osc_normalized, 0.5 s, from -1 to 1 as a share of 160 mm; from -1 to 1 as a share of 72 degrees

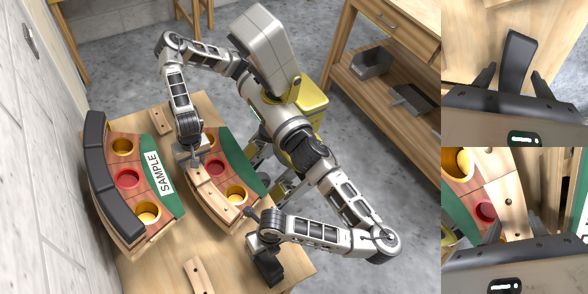R 361 42 141, 0 0 -100, 100 0 0, 54. L 274 369 67, 0 -1 -100, -100 1 0, 74. Base. Camera 527 607 1052, -25 -53 -81, -90 43 0

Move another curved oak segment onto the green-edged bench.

[0.034, -0.502, 0.164, 0.000, 0.000, 0.000, 0.21, 0.048, -0.119, 0.363, 0.000, -0.002, 0.026, -0.35, 0.000, 0.000, 0.000]
